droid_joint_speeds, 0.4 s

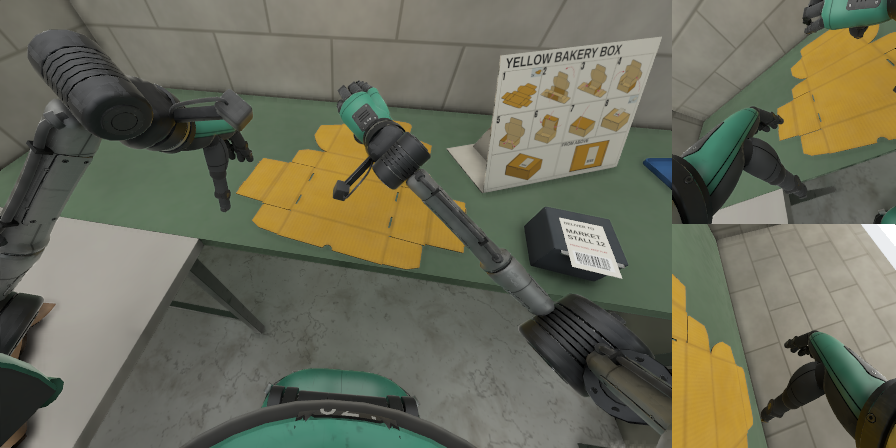R joints 41 19 -44 108 -11 -49 10, 623 -9 176, 79 -12 -60, 52 65 56, 96, tips 15 -12 123, 21 106 124, 4 106 125, -13 107 122, -28 104 102. L joints 37 48 -18 138 43 -105 45, 434 200 184, 0 0 -100, -100 0 0, 96, tips 15 12 123, 21 -106 124, 4 -106 125, -12 -107 122, -28 -104 102. Torso joints 231. Base. Head 4 46. Camera 139 6 473, 59 5 -81, 7 -100 -1

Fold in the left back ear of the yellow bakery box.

[0.05, -0.17, 0.21, 0.01, 0.56, -0.99, 0.43, 0.00, 0.000, 0.000, 0.000, 0.000, 0.000, 0.000, 0.000, 0.000, 0.000, 0.000, 0.000, 0.000, 0.000, 0.000, 0.000, 0.00, 0.00, 0.00, 0.00, 0.00, 0.00, 0.00, 0.00, 0.000, 0.000, 0.000, 0.000, 0.000, 0.000, 0.000, 0.000, 0.000, 0.000, 0.000, 0.000, 0.000, 0.000, 0.000, 0.000, 0.000, 0.000, 0.000, 0.00, 0.00]
